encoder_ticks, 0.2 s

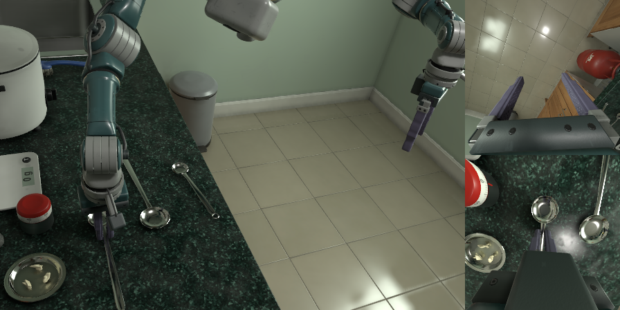R joints 42 31 -34 33 -134 77 -10, 339 -365 20, -14 0 -99, 0 100 0, 7. L joints 58 52 -58 84 70 -90 -122, 390 297 189, 6 -1 -100, 52 -85 4, 80. Torso joints 685. Camera 932 -430 720, -68 37 -63, 37 92 13
2523,2399,1659,2422,523,2924,1933,7,2709,2643,1391,3008,2842,1021,655,80,685

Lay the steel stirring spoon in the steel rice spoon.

2498,2441,1666,2536,535,2985,1976,0,2709,2643,1391,3008,2842,1021,655,80,685
